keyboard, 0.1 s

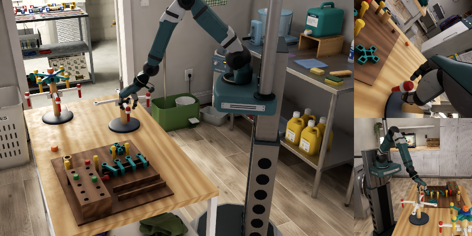R -237 806 1679, -5 98 21, -98 -1 -18, 22, tips 15 22 124, 16 73 125, 6 44 74. Base. Camera 978, 0 46 89, 100 0 0

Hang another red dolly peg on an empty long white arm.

> r6
